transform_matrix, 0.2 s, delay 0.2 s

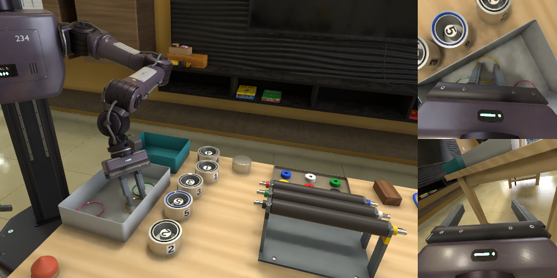R 398 -144 664, 37 93 -7, 90 -38 -21, 110. L 625 181 780, 48 4 -88, 8 -100 0, 27. Camera 1235 -18 1283, -73 51 -46, 55 83 4
right matrix: 0.219 0.902 0.372 0.398 -0.014 -0.378 0.926 -0.144 0.976 -0.208 -0.070 0.664; gripper: 0.110
left matrix: 0.873 0.075 0.482 0.625 0.067 -0.997 0.036 0.181 0.483 0.001 -0.875 0.780; gripper: 0.027

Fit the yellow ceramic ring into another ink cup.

right matrix: 0.218 0.902 0.372 0.398 -0.014 -0.378 0.926 -0.144 0.976 -0.207 -0.070 0.664
left matrix: 0.874 0.076 0.481 0.625 0.067 -0.997 0.037 0.181 0.482 0.000 -0.876 0.772; gripper: 0.043
